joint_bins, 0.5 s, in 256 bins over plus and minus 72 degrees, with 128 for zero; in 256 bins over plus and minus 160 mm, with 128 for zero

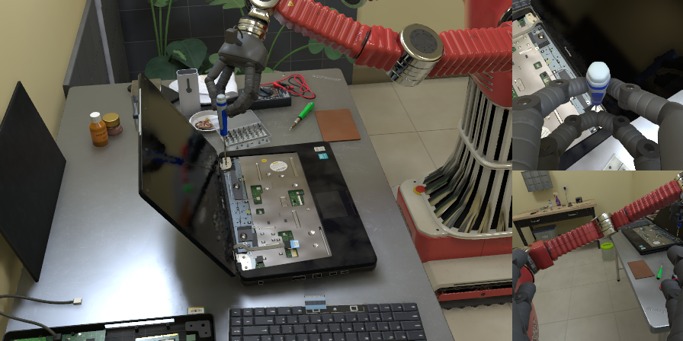R joints 78 36 2 130 116 -76 102, 393 -113 1068, 6 99 -12, 99 -8 -13, 126, tips 18 -74 147, 18 74 147, -18 74 147, -18 -74 147. L joints 116 23 -63 43 29 -97 153, 831 426 908, 38 59 -71, 84 -54 0, 12, tips 18 14 146, 18 -15 146, -18 -5 145, -18 4 145. Torso joints 148. Camera 861 1524 1582, -6 -80 -60, -100 10 -3

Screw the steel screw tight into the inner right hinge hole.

128 128 128 128 128 128 128 255 128 128 128 128 128 128 128 128 128 128 128 128 127 128 128 129 128 128 129 0 129 129 128 128 128 128 128 128 128 128 128 128 128
